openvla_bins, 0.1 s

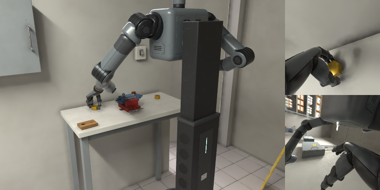R 149 -264 1513, -94 4 35, -33 -44 -84, 96, tips 17 -13 122, 29 106 123, 6 107 125, -18 107 121. L -329 79 1641, 2 96 29, 84 14 -52, 56, tips 17 -10 124, 27 -83 125, 6 -83 125, -13 -40 67. Base. Camera 1420, -1 -96 -29

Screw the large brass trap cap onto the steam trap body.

128 128 128 128 128 128 255 128 128 128 128 128 128 128 128 128 128 128 128 128 128 128 128 128 128 146 128 127 128 128 129 128 128 128 128 128 128 128 128 128 128
